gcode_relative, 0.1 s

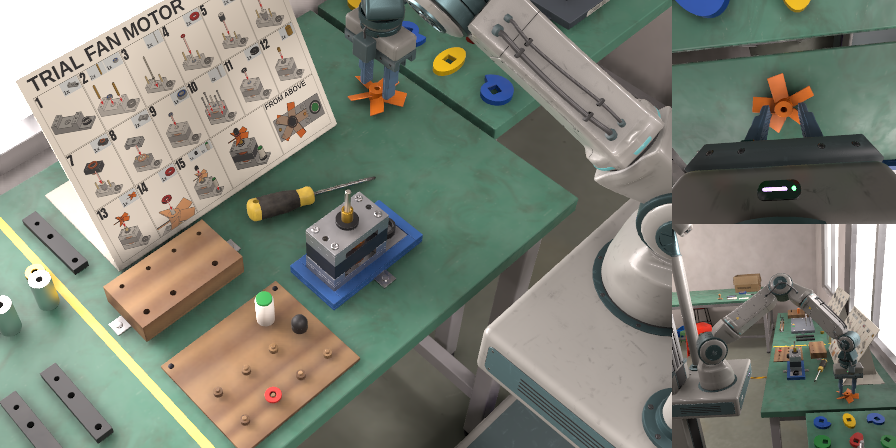R 609 -42 34, 0 1 -100, -100 1 0, 40. Base. Camera -168 802 1117, 45 -43 -78, -69 -72 0

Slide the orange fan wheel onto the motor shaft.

G91 G1 X0.2 Y0.0 Z-0.7
